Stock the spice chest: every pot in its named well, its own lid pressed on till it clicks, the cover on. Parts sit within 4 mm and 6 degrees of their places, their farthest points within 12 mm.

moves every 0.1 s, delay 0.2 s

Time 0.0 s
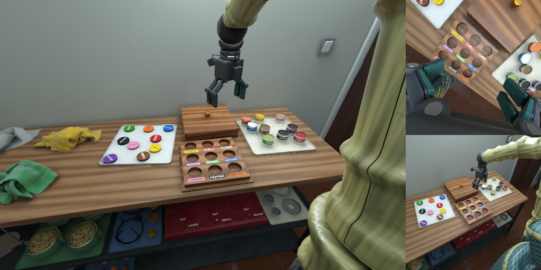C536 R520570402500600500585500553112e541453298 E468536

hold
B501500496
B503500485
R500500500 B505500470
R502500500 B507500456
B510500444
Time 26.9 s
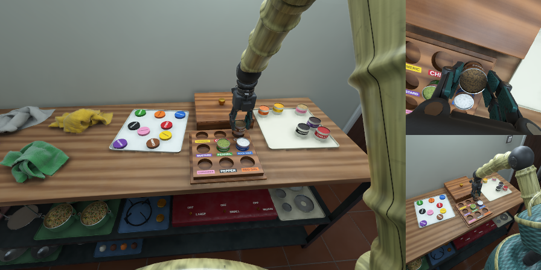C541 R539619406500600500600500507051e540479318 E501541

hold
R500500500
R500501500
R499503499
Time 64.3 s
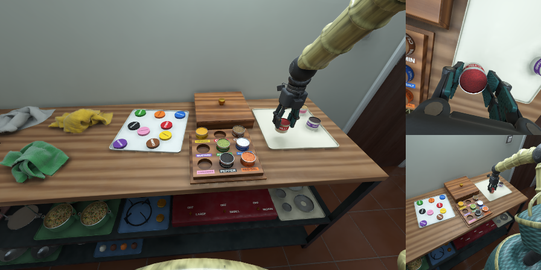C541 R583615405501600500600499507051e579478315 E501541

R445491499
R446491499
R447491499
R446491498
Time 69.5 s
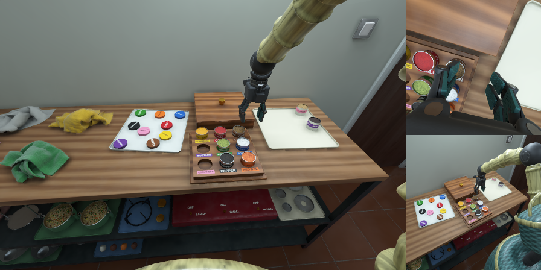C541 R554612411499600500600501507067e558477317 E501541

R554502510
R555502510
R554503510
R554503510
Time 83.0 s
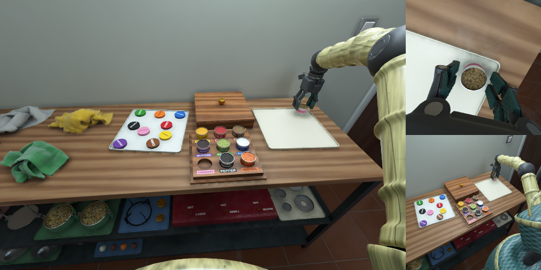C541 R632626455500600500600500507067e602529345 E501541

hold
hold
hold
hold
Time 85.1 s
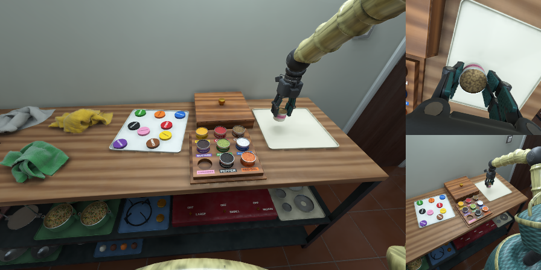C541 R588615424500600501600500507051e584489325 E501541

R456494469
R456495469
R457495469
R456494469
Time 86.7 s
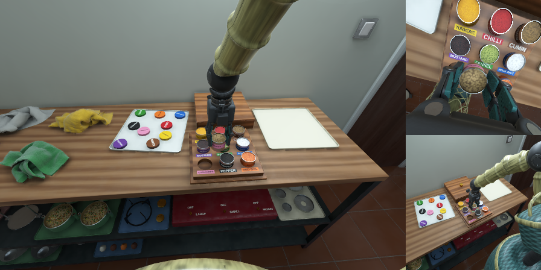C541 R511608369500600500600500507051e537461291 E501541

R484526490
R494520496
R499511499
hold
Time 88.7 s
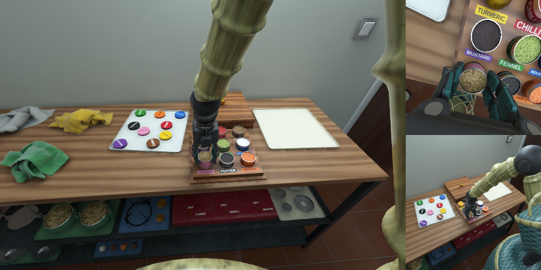C541 R501622362500600500600500507051e525466296 E501541

R500505500
R500506499
R500506499
R500505500
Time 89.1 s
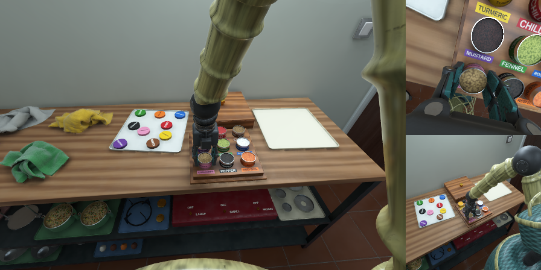C541 R501625362500600500600500507051e525467298 E501541

R500504500
R500500500
hold
hold
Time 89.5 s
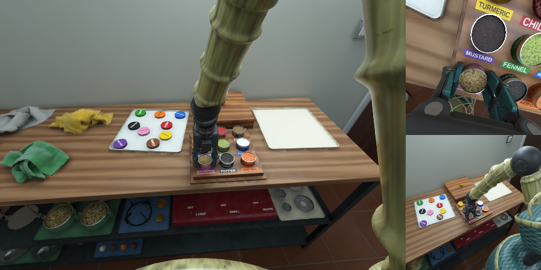C541 R501627362500600500600500507051e525468299 E501541

hold
hold
hold
R500500500500500500513
hold
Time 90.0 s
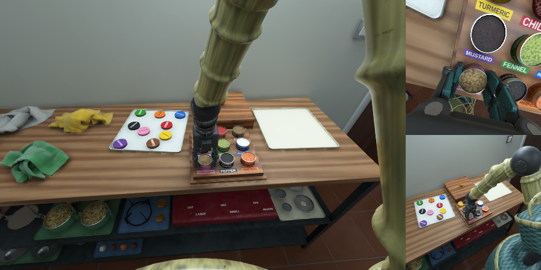C541 R501626362500600500600500507051e524468299 E501541

hold
hold
R499498500500500500508
R499489500
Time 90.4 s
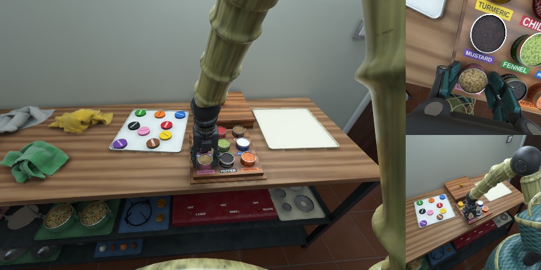C541 R501627362500600500600500507064e524468299 E501541

R500478500
R500465499
R500457500
R500462500
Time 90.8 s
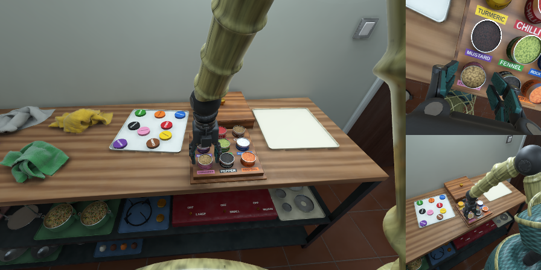C541 R501620362500600500600500507072e526466296 E501541

R500474500
R500487501
hold
R500500500
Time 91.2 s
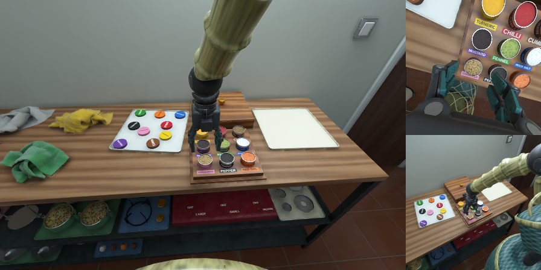C541 R501605362500600500600500507072e530460285 E501541

hold
hold
B501500509
B504500524
R498501500 B507500541
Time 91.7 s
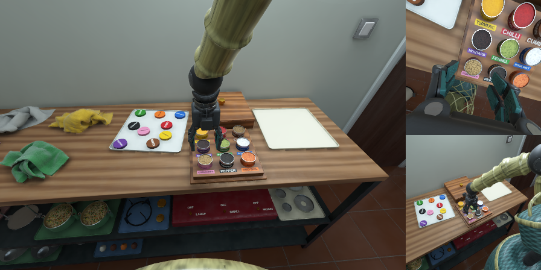C541 R501605362500600500600500507072e530459284 E501541

B509500554
R498500500 B510501561
B511501562
B510500556
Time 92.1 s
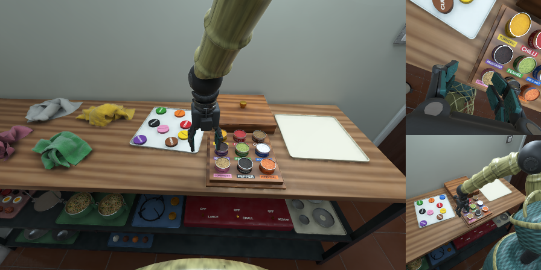C541 R501605362500600500600500507072e531459283 E501541

B508500545
B505500531
R501499499 B502500514
R502500500
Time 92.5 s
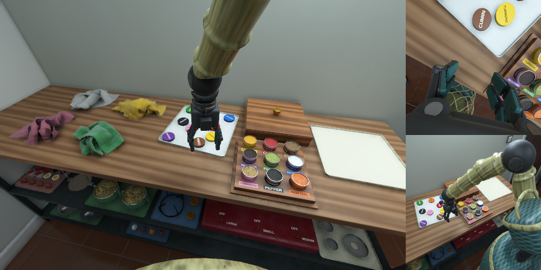C541 R500605362500600500600500507072e530459283 E501541

R502500500
hold
hold
hold
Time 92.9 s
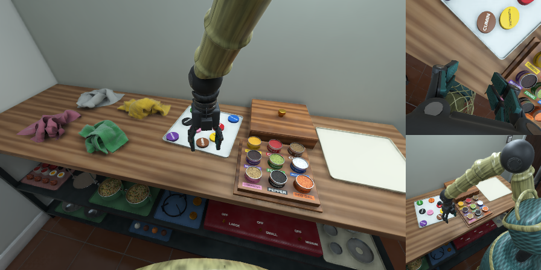C541 R501605362500600500600500507072e530459284 E501541

hold
R502497506500503500500
R504496514500507500500
R507502523500512500500e498507514
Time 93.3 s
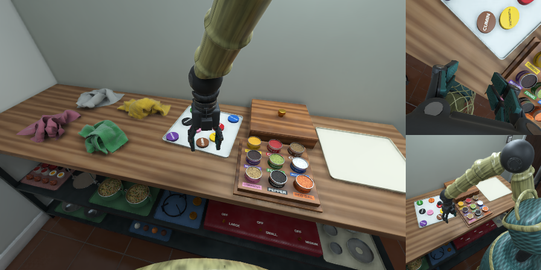C541 R501605362500600500600500506072e530459284 E501541

R509510530500516500500e503512526
R511515534500518500500e500515530
R511518536500519500500e493517529
R510519535501519500500
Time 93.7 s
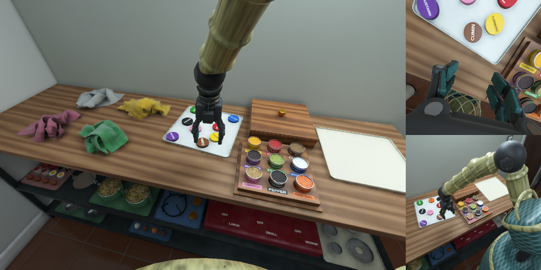C541 R504607373500600500599500486072e530462291 E501541

R510520535501519500500
R511520536501519500500e496521531
R511521536501519500500e503522532
R511523534501518500500e500524530
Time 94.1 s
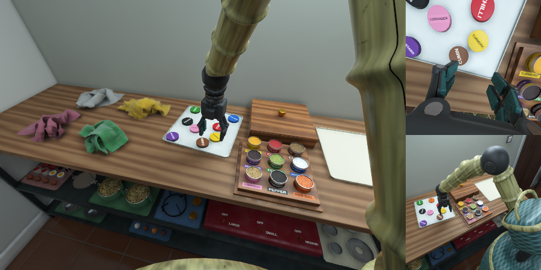C541 R509616389500600499591500458072e527471304 E501541

R509523531501516499500e494524527
R506520522501512499500e493519520
R504516513501508500500e495514514
R502508506
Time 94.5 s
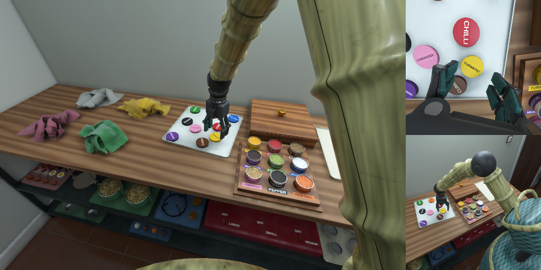C541 R514626403500600500577500436072e527481318 E501541

hold
R500500499500500500500
hold
R500501500
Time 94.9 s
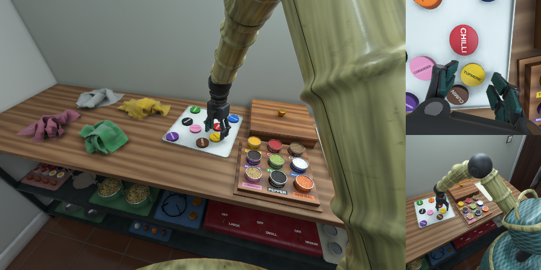C541 R514629406500600500574500433072e525485321 E501541

R499504499
R498508498
R498510499
R499509500
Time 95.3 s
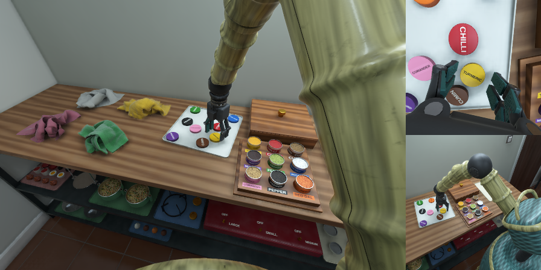C541 R514630405500600500574500432072e525485322 E501541

R499506499
R500504499500500500474
hold
R500501500
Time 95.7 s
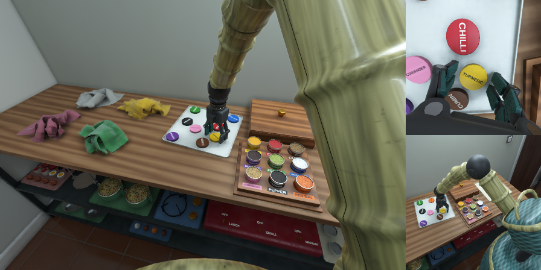C541 R514634405500600500574500432072e525487323 E501541

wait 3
R500501500
hold
hold
R502492499500499500500
R507483497500497500500
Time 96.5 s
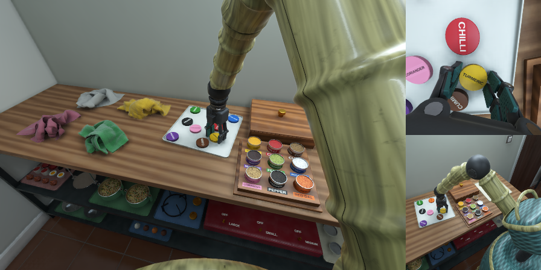C541 R514634405500600500574500433056e525488324 E501541

R518475491500493500500
R529472486500489500500
R537474483500487500500
R542478481500485500500
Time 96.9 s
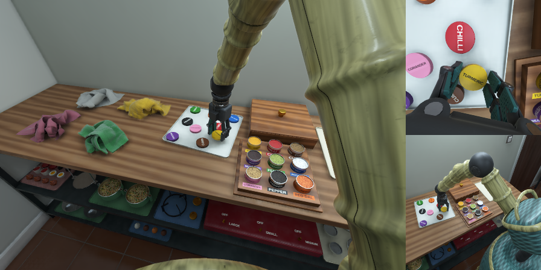C541 R518628403500600500577500437056e529483320 E501541

R544483480499484500500
R544486479499483499500
R543492480500484499500
R538498482500486500500
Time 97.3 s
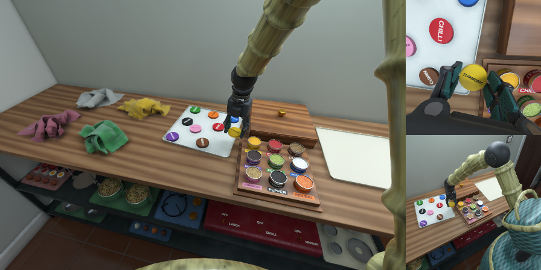C541 R536618395499600500590501455056e546473312 E501541

R526506488499491500500
R513511494499495499500
R503509498
R500502500
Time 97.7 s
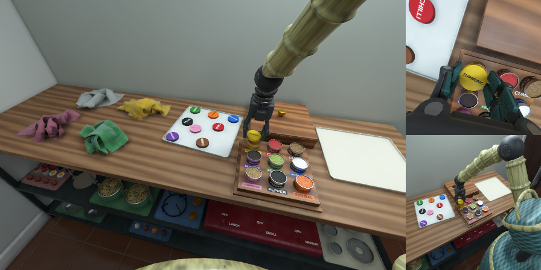C541 R552617388499600500597501474056e561469307 E501541

R500499500
hold
hold
hold
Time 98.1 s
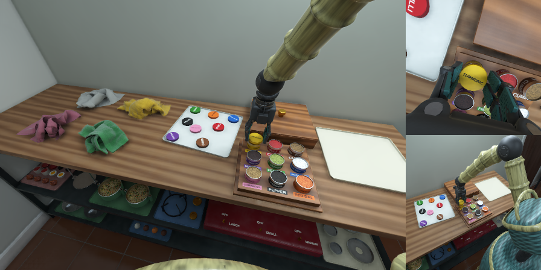C541 R553619387500600500597500476056e561470308 E501541

R499499500
hold
R499500500
R499500500
hold
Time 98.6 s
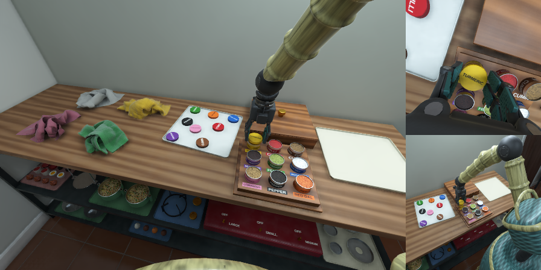C541 R553619387500600500597500476056e561470308 E501541

hold
R500500500
R500502500
R500504500
R500505500
R500505500
R499504500
